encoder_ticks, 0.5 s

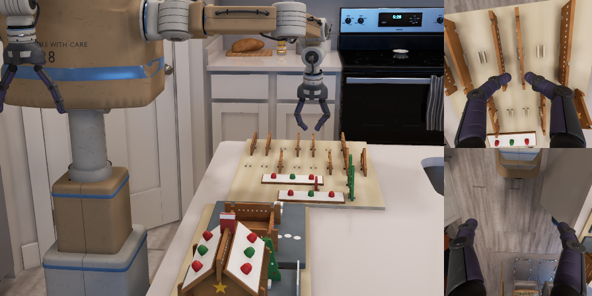R joints 126 -13 -106 79 -73 39 92, 346 7 291, 0 0 -100, 0 100 0, 126, tips 0 -74 146, 0 74 147. L joints 112 88 82 81 67 5 6, -228 647 96, -16 0 -99, 7 100 -2, 21, tips 0 19 146, 0 -19 147. Torso joints 651. Base. Camera 1588 616 604, -94 -13 -30, -13 99 -2
3485,1905,844,2943,1216,2495,3097,126,0,-74,146,0,74,147,3327,3052,2979,2965,2812,2101,2117,21,0,19,146,0,-19,147,651,0,0,2048

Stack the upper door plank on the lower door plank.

3485,1903,842,2940,1216,2496,3095,126,0,-74,146,0,74,147,3337,3156,2986,2820,2804,2102,2202,21,0,19,146,0,-19,147,651,0,0,2048
